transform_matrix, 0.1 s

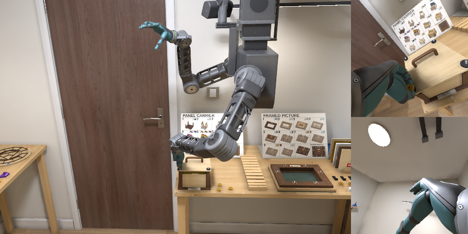R 503 92 835, 53 77 -34, 48 6 88, 96, tips 15 -12 123, 21 106 124, 4 106 125, -13 107 122. L 375 106 146, 1 1 -100, -18 98 0, 15, tips 15 -34 123, 24 -63 124, 5 -64 124, -10 -42 56. Base. Camera 210 1599 992, 11 -93 -35, -99 -11 -3
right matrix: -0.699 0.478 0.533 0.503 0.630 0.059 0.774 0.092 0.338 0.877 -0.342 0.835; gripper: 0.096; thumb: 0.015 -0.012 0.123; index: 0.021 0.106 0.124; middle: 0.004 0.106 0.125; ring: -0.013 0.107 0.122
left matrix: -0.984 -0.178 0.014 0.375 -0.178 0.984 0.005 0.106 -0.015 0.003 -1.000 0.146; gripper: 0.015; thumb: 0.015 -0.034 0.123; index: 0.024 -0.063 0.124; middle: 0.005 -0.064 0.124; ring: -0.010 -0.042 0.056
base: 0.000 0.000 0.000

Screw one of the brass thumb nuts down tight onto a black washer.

right matrix: -0.699 0.478 0.532 0.503 0.630 0.060 0.774 0.091 0.338 0.876 -0.343 0.834
left matrix: -0.977 0.211 0.016 0.375 0.211 0.978 0.000 0.105 -0.015 0.003 -1.000 0.146; gripper: 0.000; thumb: 0.015 -0.054 0.115; index: 0.022 -0.054 0.122; middle: 0.006 -0.055 0.121
